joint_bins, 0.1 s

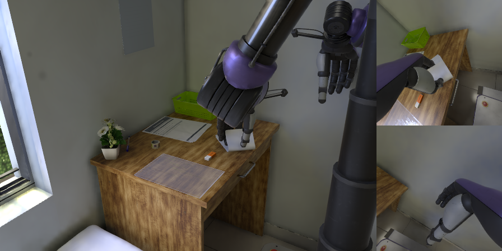R joints -39 1 -30 141 -57 -112 96, 205 -329 1017, 0 0 -100, 3 -100 0, 118, tips 16 -21 214, 37 123 219, 7 123 219, -22 124 213, -48 128 191. L joints 29 9 -82 84 12 -56 40, 466 -132 785, -11 8 -99, -73 68 13, 28, tips 34 -95 207, 37 -149 219, 7 -149 219, -22 -151 213, -48 -155 191. Torso joints 806. Camera -24 1036 1445, 50 -76 -41, -84 -54 -2

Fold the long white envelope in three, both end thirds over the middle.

128 128 128 128 128 128 128 179 128 128 128 128 128 128 128 128 128 128 128 128 128 128 128 123 132 129 130 115 138 133 44 128 128 128 128 128 128 128 128 128 128 128 128 128 128 128 128
